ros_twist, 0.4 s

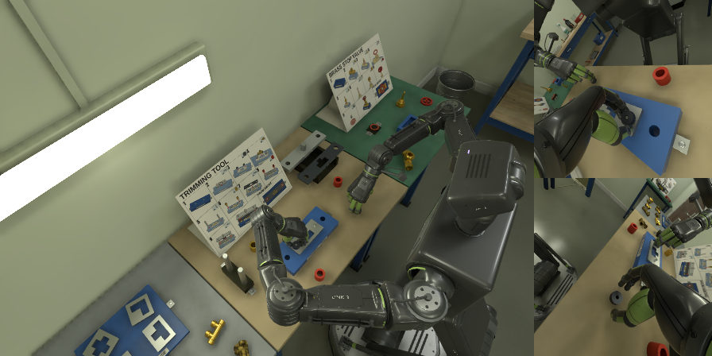R 322 -146 41, -1 -1 -100, 13 99 -1, 46, tips 15 16 124, 24 77 126, 6 78 125, -10 40 66, -21 39 60. L 442 132 56, 2 -1 -100, 72 70 0, 18, tips 16 -29 124, 23 -66 126, 8 -59 125, -10 -43 56, -22 -42 51. Base. Camera 166 585 1143, 39 -47 -79, -81 -58 -6

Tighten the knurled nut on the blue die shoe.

right_twist: {linear: {x: -0.001, y: 0.001, z: 0.000}, angular: {x: 0.00, y: 0.00, z: 0.00}}
right_gripper: {position: 0.046}
right_thumb: {thumb_x: 0.000, thumb_y: 0.000, thumb_z: 0.000}
right_index: {index_x: 0.000, index_y: 0.000, index_z: 0.000}
right_middle: {middle_x: 0.000, middle_y: 0.000, middle_z: 0.000}
right_ring: {ring_x: 0.000, ring_y: 0.000, ring_z: 0.000}
right_little: {little_x: 0.000, little_y: 0.000, little_z: 0.000}
left_twist: {linear: {x: -0.005, y: -0.003, z: -0.001}, angular: {x: 0.00, y: -0.01, z: -1.34}}
left_gripper: {position: 0.003}
left_thumb: {thumb_x: 0.000, thumb_y: 0.000, thumb_z: 0.000}
left_index: {index_x: 0.000, index_y: 0.000, index_z: 0.000}
left_middle: {middle_x: 0.000, middle_y: 0.000, middle_z: 0.000}
left_ring: {ring_x: 0.000, ring_y: 0.000, ring_z: 0.000}
left_little: {little_x: 0.000, little_y: 0.000, little_z: 0.000}
cmd_vel: {linear: {x: 0.000, y: 0.000}, angular: {z: 0.000}}
